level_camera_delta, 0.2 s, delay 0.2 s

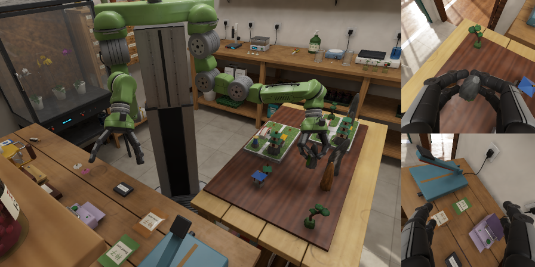R -291 493 621, -4 71 -70, -88 -36 -31, 126, tips 18 -74 147, 18 74 147, -18 74 147, -18 -74 147. L 408 625 759, -4 80 -60, -100 1 8, 1, tips 18 11 142, 18 -6 141, -18 -22 146, -18 25 146. Base. Camera 793, -3 55 84, 100 5 0

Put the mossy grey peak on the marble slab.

R500500500500500500500t500500500i500500500m500500500r500500500 L499488601500503501499t500499500i500500500m500518494r500482493 B500500500
